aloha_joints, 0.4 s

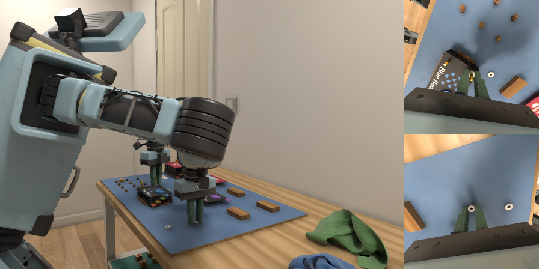R joints 100 61 -99 126 71 -77 -21, 378 -265 22, 0 0 -100, -100 2 0, 15. L joints 108 21 -100 114 79 -81 25, 385 41 59, 0 0 -100, 93 36 0, 13. Torso joints 426. Base. Camera -22 -947 358, 52 85 -11, 85 -53 1
[1.888, 0.371, -1.747, 1.987, 1.386, -1.418, 0.436, 0.12, 1.754, 1.068, -1.736, 2.200, 1.243, -1.336, -0.371, 0.13, 0.426, 0.000, 0.000, 0.000]

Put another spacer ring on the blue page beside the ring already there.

[1.885, 0.371, -1.748, 1.985, 1.384, -1.416, 0.435, 0.25, 1.753, 1.068, -1.737, 2.199, 1.241, -1.335, -0.371, 0.00, 0.426, 0.000, 0.000, 0.000]
